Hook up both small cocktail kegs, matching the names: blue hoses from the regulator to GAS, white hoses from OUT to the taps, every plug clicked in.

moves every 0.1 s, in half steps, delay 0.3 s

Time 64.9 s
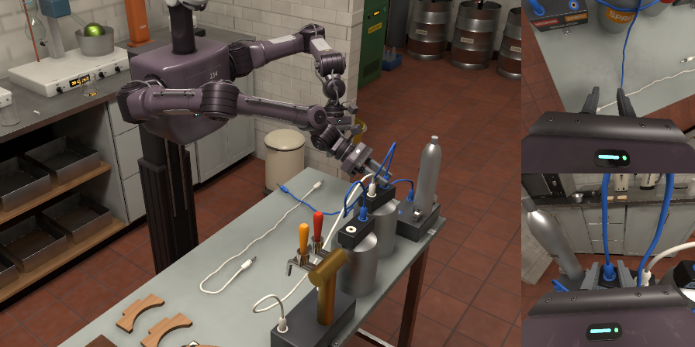C532 R587703569580542457452500412033e469638567 L553716627499593463415480452032e541647725

R465494515499498503500e491484494 L414566536529502520500
R447490524502496506500 L422564533531502516500
R429486531501494509500 L429562531534502512500
R408488535502488515500 L447554524533500510500e525506427
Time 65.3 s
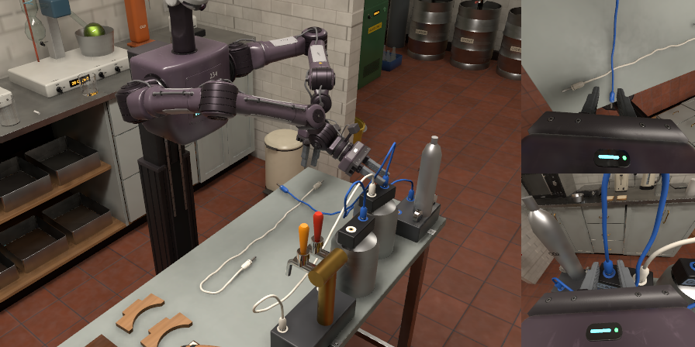C532 R584703570579543457452500412033e469637567 L533730635481596481418474450032e543649722

R393490533505484523500 L463542516526500507500e518500434
R385496521507482533500 L478528509519500504500e512500448
R382502508510482541500 L487518506514498503500e506502461
R394508494515484543500 L495508503
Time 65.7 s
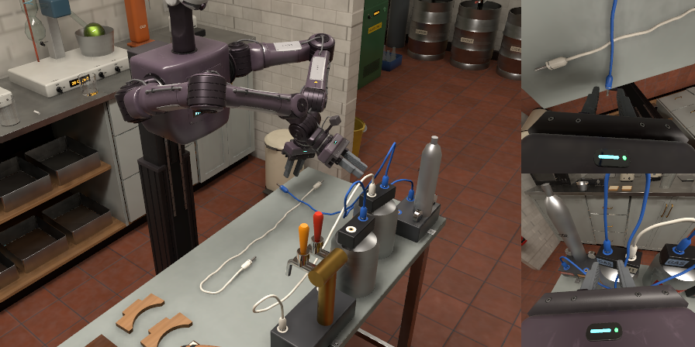C532 R567700577578551464459497409033e462629561 L520743642472596505420479445032e547651709

R408516482516488540500 L498504501503500501500
R424518477515492531500
R438518478512496523500
R458514482510500515500 L497498499
